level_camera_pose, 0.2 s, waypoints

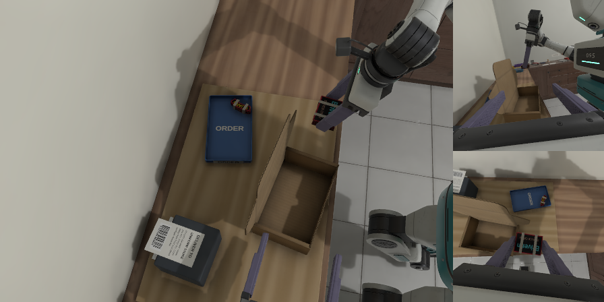R 185 713 465, -32 94 13, 37 -1 93, 70. L 100 737 167, 30 13 94, 95 0 -31, 128. Base. Camera 917, -5 89 46, 100 5 0
R546678366468594513537499593070 L525684292530513594595500469128 B500500500

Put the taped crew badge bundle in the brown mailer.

R546681356468594513538500593061
